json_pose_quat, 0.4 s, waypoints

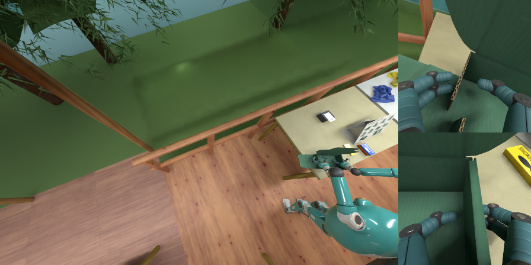R 571 -129 15, 64 -10 -76, -2 -99 12, 26, tips 0 -22 130, 12 21 131, -12 21 131. L 594 98 41, 89 8 -45, 21 -95 23, 40, tips 0 30 130, 12 -27 130, -12 -27 130. Base. Camera 213 1305 1616, 38 8 -92, 5 -100 -7
{"right": {"position": [0.571, -0.129, 0.015], "rotation": [0.058, 0.939, 0.011, 0.338], "gripper": 0.026, "thumb": [0.000, -0.022, 0.130], "index": [0.012, 0.021, 0.131], "middle": [-0.012, 0.021, 0.131]}, "left": {"position": [0.594, 0.098, 0.041], "rotation": [0.044, 0.838, 0.151, 0.522], "gripper": 0.040, "thumb": [0.000, 0.030, 0.130], "index": [0.012, -0.027, 0.130], "middle": [-0.012, -0.027, 0.130]}, "base": [0.000, 0.000, 0.000]}

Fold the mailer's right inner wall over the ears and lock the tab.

{"right": {"position": [0.577, -0.134, 0.001], "rotation": [0.058, 0.935, 0.013, 0.348], "index": [0.012, 0.022, 0.130]}, "left": {"position": [0.594, 0.100, 0.027], "rotation": [0.045, 0.815, 0.152, 0.557], "gripper": 0.041, "thumb": [0.000, 0.030, 0.129], "index": [0.012, -0.028, 0.130], "middle": [-0.012, -0.029, 0.130]}}
